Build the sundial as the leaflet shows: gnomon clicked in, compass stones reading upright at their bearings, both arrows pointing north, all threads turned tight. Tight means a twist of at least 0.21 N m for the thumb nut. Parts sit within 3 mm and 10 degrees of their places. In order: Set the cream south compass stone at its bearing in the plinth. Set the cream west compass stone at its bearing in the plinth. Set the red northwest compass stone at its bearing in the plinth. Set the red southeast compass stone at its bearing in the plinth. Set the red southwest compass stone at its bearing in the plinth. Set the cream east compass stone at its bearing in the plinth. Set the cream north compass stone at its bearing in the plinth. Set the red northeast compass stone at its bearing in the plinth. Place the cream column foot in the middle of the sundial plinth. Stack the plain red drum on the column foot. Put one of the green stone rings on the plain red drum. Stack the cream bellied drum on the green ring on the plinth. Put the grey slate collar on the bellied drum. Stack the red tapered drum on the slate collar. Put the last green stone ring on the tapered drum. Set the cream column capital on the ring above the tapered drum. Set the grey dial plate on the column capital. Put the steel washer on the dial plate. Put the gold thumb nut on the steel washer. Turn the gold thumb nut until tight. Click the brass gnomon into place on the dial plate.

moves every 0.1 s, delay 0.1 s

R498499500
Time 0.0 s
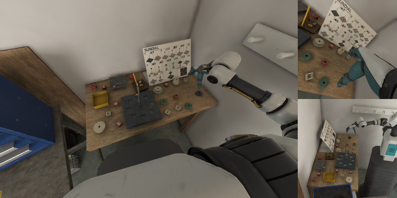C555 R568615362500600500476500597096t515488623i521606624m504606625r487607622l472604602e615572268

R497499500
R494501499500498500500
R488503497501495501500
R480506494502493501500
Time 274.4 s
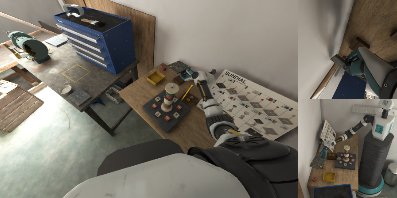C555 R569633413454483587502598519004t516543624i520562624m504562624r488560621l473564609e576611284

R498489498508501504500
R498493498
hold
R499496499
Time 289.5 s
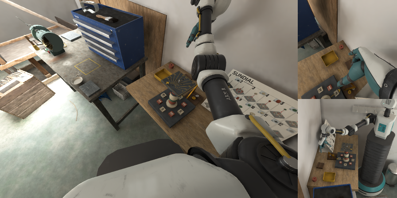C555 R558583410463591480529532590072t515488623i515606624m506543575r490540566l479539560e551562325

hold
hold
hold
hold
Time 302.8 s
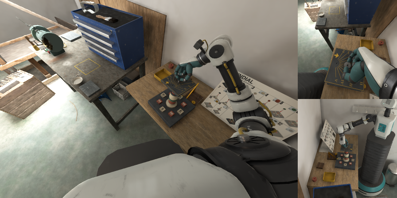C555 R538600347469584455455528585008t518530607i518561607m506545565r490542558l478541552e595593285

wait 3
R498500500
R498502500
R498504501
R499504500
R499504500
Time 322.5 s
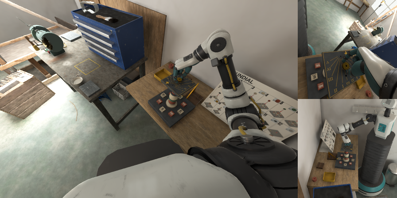C555 R538598347502600499401502511003t500534624i529558625m506545569r490542562l479540556e590595291

Ri494490496
Rt514510498
Rt513511497i493490495
Rt513513496
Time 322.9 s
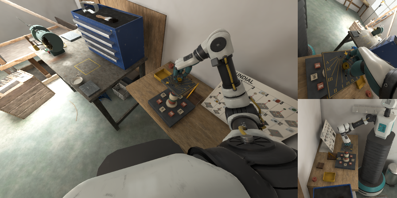C555 R538598347502600499401502511006t503531625i527560625m506545569r490542562l479540556e590595291

Rt513514495i494488495
Rt513515495i495487495
Ri496487495
Rt510517495i498486495
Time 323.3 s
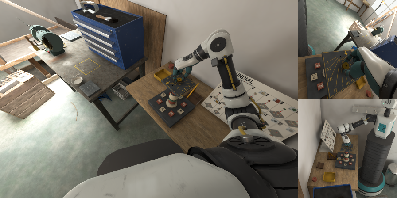C555 R538598347502600499401502511011t510528624i520563625m506545569r490542562l479540556e590595291

Rt503500499i497502500
Rt502497499i499505500
Rt501496499i500505500
Rt497498500i504503500
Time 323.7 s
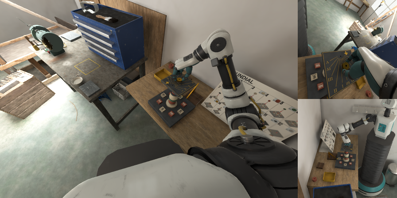C555 R538598347502600499401502511015t515526624i515566625m507545569r490542562l479540556e590595290

Rt490501500i510500500
R499499500t485505500i514495500
Rt486508500i513493500
Rt494509500i505492499
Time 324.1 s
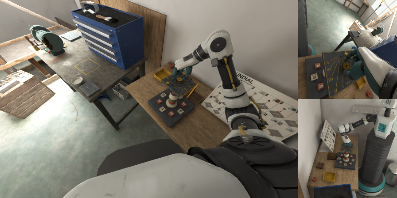C555 R538598347502600499401502511016t506525624i525567625m506545569r490542562l479540556e590595291

Rt504512500i497489498
Rt510515498i492486496
Rt514510499
hold
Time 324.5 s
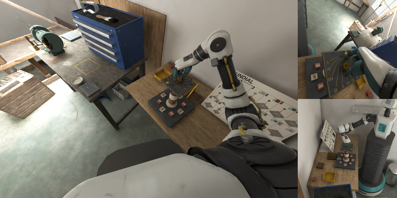C555 R538598347502600499401502511003t500534624i529559625m506545569r490542562l479540556e590595291

Ri494489496
Rt513511498i494489496
Rt513512496i493489495
Rt513513496i493489495
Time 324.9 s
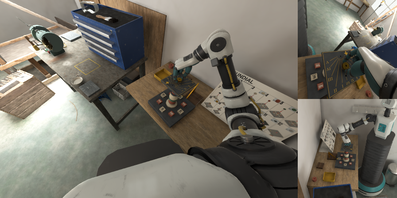C555 R538598347502600499401502511007t504531625i527560625m506545569r490542562l479540556e590595291

Rt513515495i494488495
Rt512516495i495487495
hold
Rt504501499i497501500
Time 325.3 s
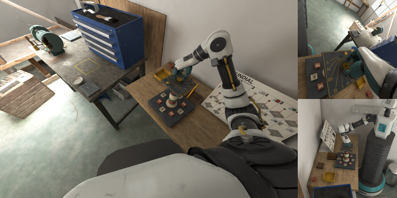C555 R538598347502600499401502511012t513527625i517564625m507545569r490542562l479540556e590595291

Rt502498499i499503500
Rt500496499i499505500
Rt499498500i502504500
Rt492500500i507502500
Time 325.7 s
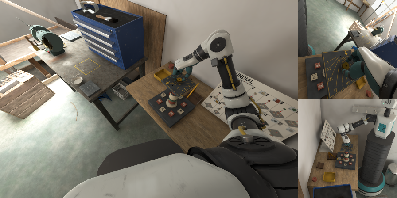C555 R538598347502600499401502511016t515525624i515567625m507545569r490542562l479540556e590595291

Rt487504500i513497500
Rt485507500i514493500
Rt491508500i509492500
Rt500510500i501490499
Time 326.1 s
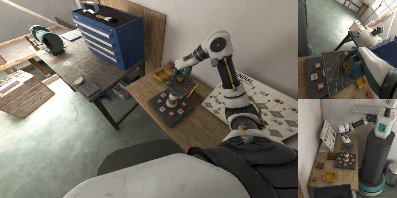C555 R538598347502600499401502511012t500528624i530564625m506545569r490542562l479540556e590595291

Rt509514499i494487497
Rt512515497i492485495
Rt513510499i493489496
Rt513510498
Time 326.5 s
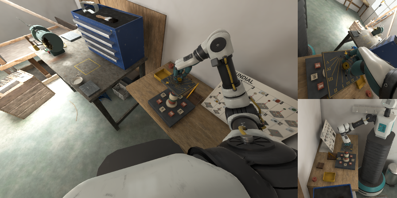C555 R538598347502600499401502511003t501534624i529558625m506545569r490542562l479540556e590595291

Rt513510498i493490496
Rt513512497i493490495
Rt513513496i493489495
Rt513515495i494488495
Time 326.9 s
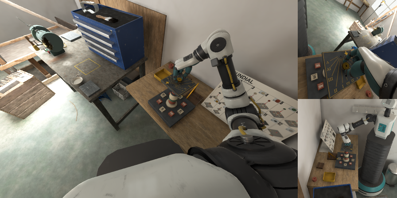C555 R538598347502600499401502511009t506529625i524562625m506545569r490542562l479540556e590595291

Rt512516495i495487495
Rt510517495
Rt508517494i499486495
Rt501500499i498502500
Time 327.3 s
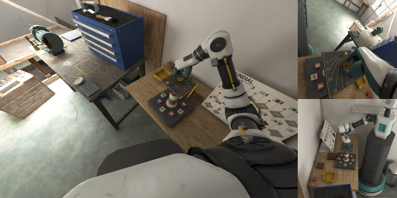C555 R538598347502600499401502511012t514527625i517564625m507545569r490542562l479540556e590595290

Rt500497499i499505500
Rt499496500i500505500
Rt495498500i505503500
Rt489502500i511499500
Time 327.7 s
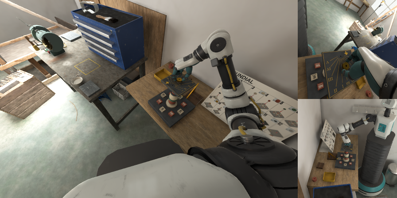C555 R538598347502600499401502511017t515524624i515568625m507545569r490542562l479540556e590595291

Rt485506500i514494500
Rt487508500i512493500
Rt496509499i504491499
Rt506513499i496488498
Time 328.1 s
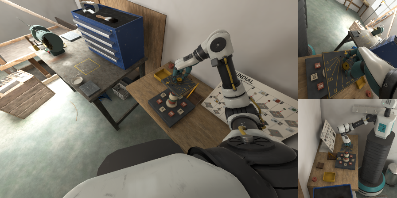C555 R538598347502600499401502511009t499530624i532563625m506545569r490542562l479540556e590595291

Rt512515498i492485496
Rt513510499i493489496
Rt513510499
R498499499t513510498i494490495
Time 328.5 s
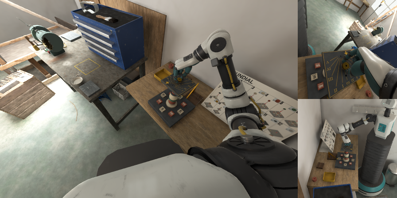C555 R538598347502600499401502511003t501533624i529558625m506545569r490542562l479540556e590595291

Rt513511497i493490495
Rt514512496
Rt514513496i494489495
Rt514515495i495488495
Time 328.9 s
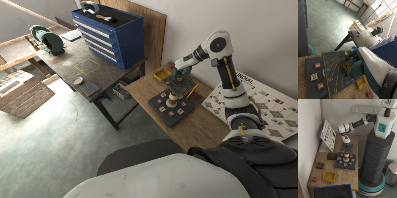C555 R538598347502600499401502511009t506529624i523562625m506545569r490542562l479540556e590595291

Ri495487495
Rt511517495
Rt503501499i496501500
Rt501498499i498504500
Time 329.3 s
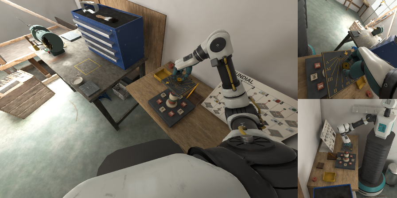C555 R538598347502600499401502511012t514527625i516564625m507545569r490542562l479540556e590595290

Rt501497499i500505500
Rt498498500i503504500
Rt492500500i509501500
Rt486504500i513496500
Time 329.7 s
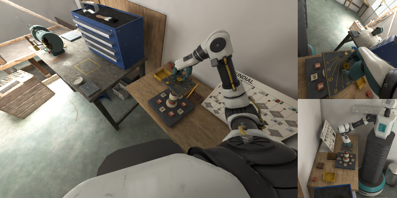C555 R538598347502600499401502511018t514524624i517569625m507545569r490542562l479540556e590595291

Rt485508500i513493500
Rt492509500i507492500
Rt502511500i499490499
Rt510514498i493486496
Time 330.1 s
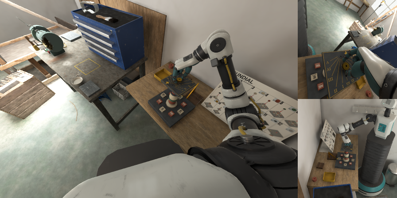C555 R538598347502600499401502511007t498532624i531561625m506545569r490542562l479540556e590595291

Rt512515498i492486496
Rt513510499i494490497
Rt513510498
Rt514510497i495490495
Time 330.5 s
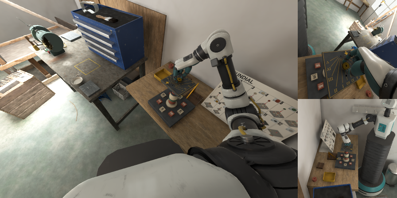C555 R538598347502600499401502511004t502533624i527559626m506545569r490542562l479540556e590595291

Rt514512497i494489495
Rt514513496i494489495
Rt514514496i494488495
Rt513516495i495487495
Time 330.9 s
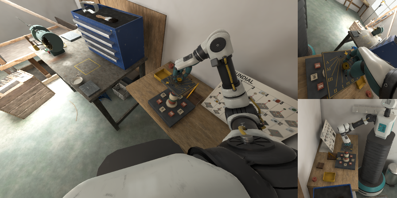C555 R538598347502600499401502511010t507529624i523562625m506545569r490542562l479540556e590595291

Ri496487495
Rt509518494
Rt503499499i498503500
Rt501496499i499506500
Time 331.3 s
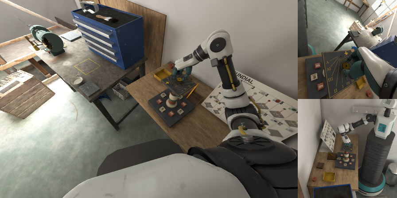C555 R538598347502600499401502511012t514527625i516564625m507545569r490542562l479540556e590595291

Rt499497500i500505500
Rt494499500i506502500
Rt488503500i512498500
Rt485507500i514494500
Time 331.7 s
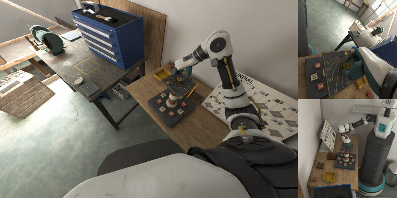C555 R538598347502600499401502511018t511524624i519569625m507545569r490542562l479540556e590595291

Rt489508500i510492500
Rt498510500i502491499
Rt507513499i495487497
Rt511515497i492485495
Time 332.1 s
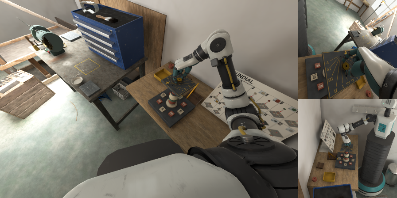C555 R538598347502600499401502511004t500533624i530559625m506545569r490542562l479540556e590595291

Rt513510499i494490497
Ri494490496
Rt513510498i494490496
Rt513511497i494490495
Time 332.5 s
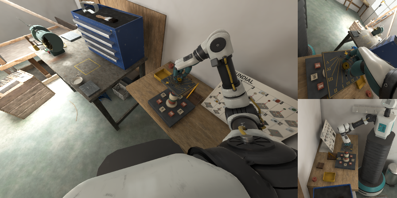C555 R538598347502600499401502511004t502533625i528559625m506545569r490542562l479540556e590595291

Rt514512496i494489495
Rt514514495i494489495
Rt513515495i494488495
hold
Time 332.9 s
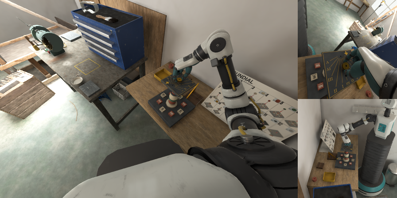C555 R538598347502600499401502511011t509528624i521562625m506545569r490542562l479540556e590595290

Rt510517495i498486496
Rt503500499i498502500
Rt501497499i498505500
Rt500497499i499506500
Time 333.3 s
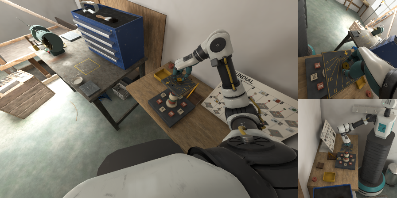C555 R538598347502600499401502511013t515527625i516564625m507545569r490542562l479540556e590595290

Rt496498500i503504500
Rt490501500i510500500
Rt486505500i514495500
Rt487508500i513492500
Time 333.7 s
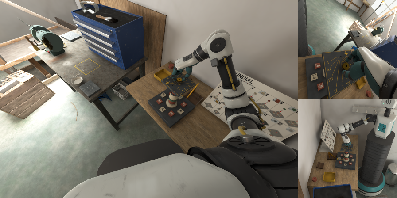C555 R538598347502600499401502511018t510524624i519569625m507545569r490542562l479540556e590595291

Rt494509500i506492499
Rt504512500i498489498
Rt511515498i493486496
Rt514510499i493489497
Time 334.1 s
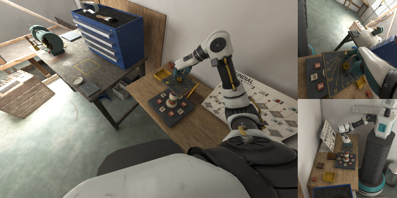C555 R538598347502600499401502511003t500534624i530558624m506545569r490542562l479540556e590595291

hold
Rt513509498i494490496
Rt513511497i494489495
Ri494489495
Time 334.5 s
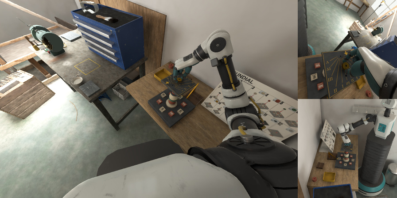C555 R538598347502600499401502511006t504531625i527559625m506545569r490542562l479540556e590595291

Rt513513496i493489495
Rt513515495
Rt513516495i495488495
hold
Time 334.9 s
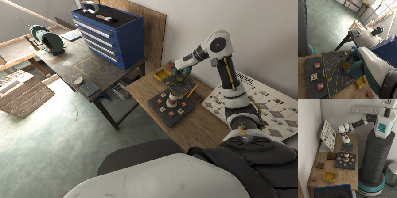C555 R538598347502600499401502511011t509528625i521562625m506545569r490542562l479540556e590595291

Rt504501499i496502500
Rt502498499i498504500
Rt501496499i498506500
Rt499498500i501504500
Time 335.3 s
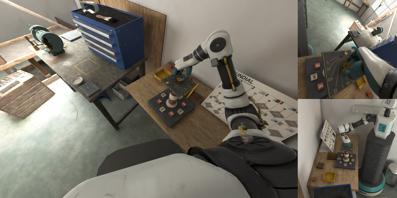C555 R538598347502600499401502511015t514525624i516566625m507545569r490542562l479540556e590595291

Rt493500500i507501500
Rt487504500i513496500
Rt485507500i514493500
Rt491508500i509492500
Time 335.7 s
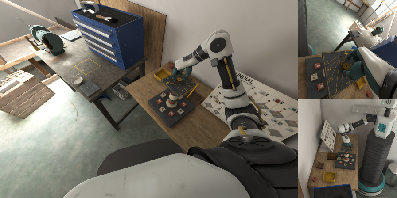C555 R538598347502600499401502511015t505526624i525567625m506545569r490542562l479540556e590595291

Rt500510500i501491499
Rt509514499i494487497
Rt512515498i492486495
Rt513510499i494490497
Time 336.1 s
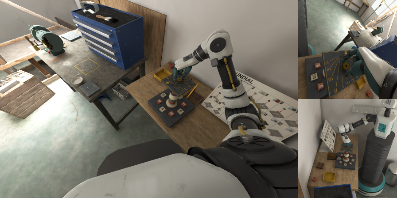C555 R538598347502600499401502511004t500533624i530558625m506545569r490542562l479540556e590595291

Rt513510498i494490496
Rt513511498i494490496
Rt514512497i494489495
Rt514513496i494489495
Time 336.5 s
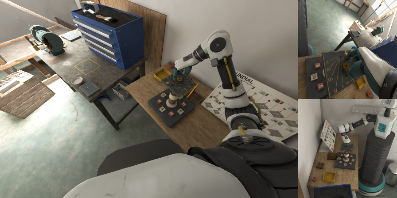C555 R538598347502600499401502511007t503531625i526560625m506545569r490542562l479540556e590595291

R499499499t514514495i494488495
Rt513515495i494488495
Rt512517495
Ri498486495
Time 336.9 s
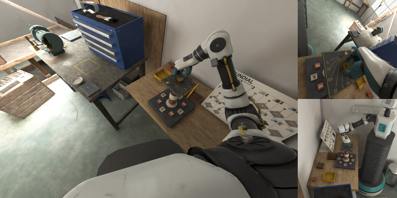C555 R538598347502600499401502511012t513527625i517564625m506545569r490542562l479540556e590595290

Rt502500499i497502500
Rt501497499i499505500
Rt500497499i500505500
Rt495498500i505503500
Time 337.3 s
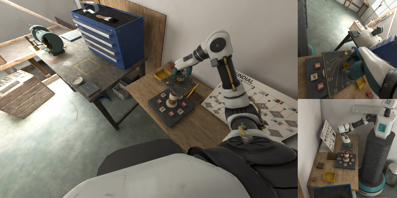C555 R538598347502600499401502511017t515524624i515568625m507545569r490542562l479540556e590595291

Rt489502500i511499500
Rt485506500i514495500
Rt487508500i512493500
Rt496509500i504491499
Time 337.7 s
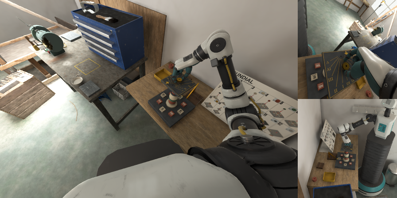C555 R538598347502600499401502511013t502527624i528566625m506545569r490542562l479540556e590595291

Rt506512499i496488497
Rt512515498i492485496
Rt513510499i493489497
Rt513510499
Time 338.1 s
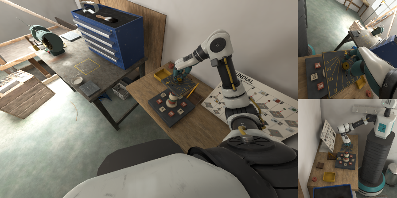C555 R538598347502600499401502511003t501534624i529559625m506545569r490542562l479540556e590595290

Rt513510498i494490496
Rt513511497i494489495
Rt514512496i494489495
Rt514514496i494489495
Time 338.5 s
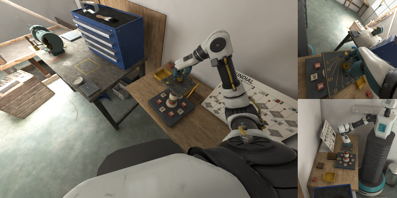C555 R538598347502600499401502511008t505530624i525561625m506545569r490542562l479540556e590595290

Rt513515495i494488495
Rt512516495i495487495
Ri497486495
Rt504501500i497501500
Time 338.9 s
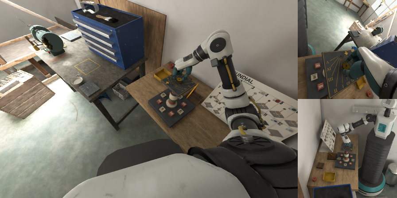C555 R538598347502600499401502511012t513527625i517564625m506545569r490542562l479540556e590595291

Rt502498499i499504500
Rt501497499i499505500
Rt497498499i502504500
Rt491500500i508501500
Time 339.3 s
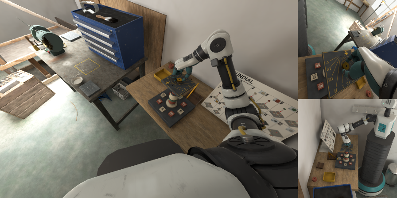C555 R538598347502600499401502511017t515524624i515568625m507545569r490542562l479540556e590595291

Rt486504500i514496500
Rt486507500i514493500
Rt492509500i507492499
Rt502511500i499489498
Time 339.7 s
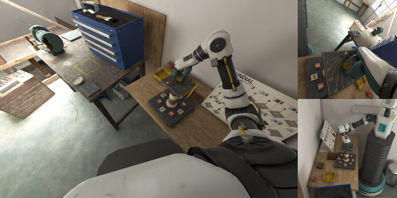C555 R538598347502600499401502511011t500528624i531564625m506545569r490542562l479540556e590595291

Rt510514499i493486497
Rt512515498i493486496
Rt513510499i494490497
Ri494490496
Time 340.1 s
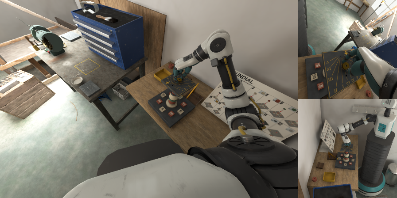C555 R538598347502600499401502511002t501534624i529558625m506545569r490542562l479540556e590595291

Rt514510498i493490496
Rt514511497i493490495
Rt514513496i494489495
Rt513514495i494488495
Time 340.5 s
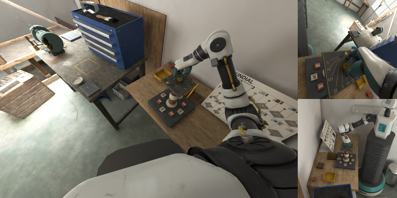C555 R538598347502600499401502511009t506530625i524561625m506545569r490542562l479540556e590595291

Rt512516495
Rt511517494i496487495
hold
Rt503499499i498503500
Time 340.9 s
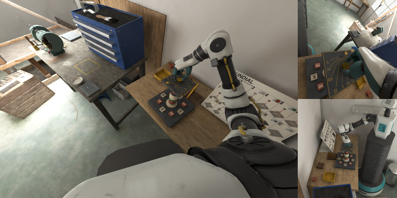C555 R538598347502600499401502511012t515527624i515564625m507545569r490542562l479540556e590595290

Rt501496499i500506500
Rt499497500i501505500
Rt493499500i506503500
Rt488503500i512498500
